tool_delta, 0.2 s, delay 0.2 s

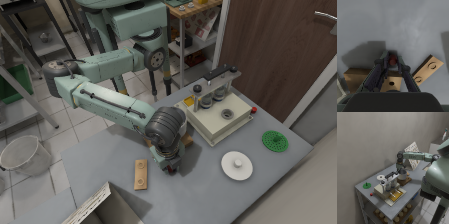R -28 587 229, 0 100 0, -83 0 -56, 20. Base. Camera 609, -4 78 62, 100 6 0

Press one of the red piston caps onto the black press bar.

R500473422499500500480
